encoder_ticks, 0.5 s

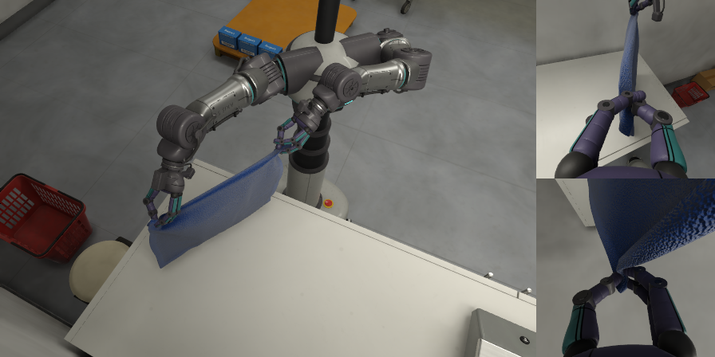R joints 136 10 -72 52 -127 57 71, 399 -508 294, 52 -48 -71, 68 73 1, 0, tips 0 -9 95, 8 2 96, -8 0 96. L joints 119 -15 101 63 97 45 -71, 317 -249 293, 31 -82 -47, -94 -35 0, 0, tips 0 4 95, 8 13 90, -8 -4 97. Torso joints 274. Camera 735 -425 884, -51 18 -84, 33 94 0
3598,2163,1229,2638,599,2696,2858,0,0,-9,95,8,2,96,-8,0,96,3402,1881,3194,2761,3151,2559,1240,0,0,4,95,8,13,90,-8,-4,97,274

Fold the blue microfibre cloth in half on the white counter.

3469,2144,1399,2685,694,2436,2775,0,0,14,79,8,-18,84,-8,-17,84,3262,1930,3076,2753,3060,2452,1241,0,0,-18,78,8,20,84,-8,17,84,274
